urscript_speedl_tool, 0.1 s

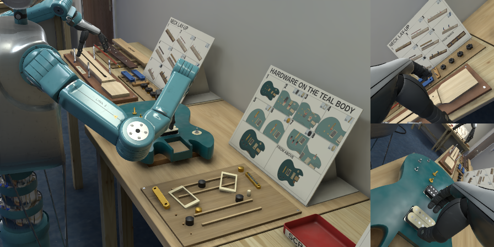R -50 660 1463, 2 100 -2, -44 2 90, 44, tips 15 17 124, 21 75 125, 4 76 125. L -365 564 1928, 0 100 0, -85 0 -53, 96, tips 15 12 123, 21 -106 124, 4 -106 125. Base. Camera 1612, 1 41 91, 100 -1 0

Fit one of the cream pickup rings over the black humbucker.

speedl(in_tool([-0.001, -0.001, -0.004, 0.00, 0.00, 0.00]), a=5) # right
rq_move(136) # right
set_thumb([0.000, 0.000, 0.000]) # right
set_index([0.000, 0.000, 0.000]) # right
set_middle([0.000, 0.000, 0.000]) # right
speedl(in_tool([0.000, 0.000, 0.000, 0.00, 0.00, 0.00]), a=5) # left
rq_move(0) # left
set_thumb([0.000, 0.000, 0.000]) # left
set_index([0.000, 0.000, 0.000]) # left
set_middle([0.000, 0.000, 0.000]) # left
set_base([0.000, 0.000, 0.00])
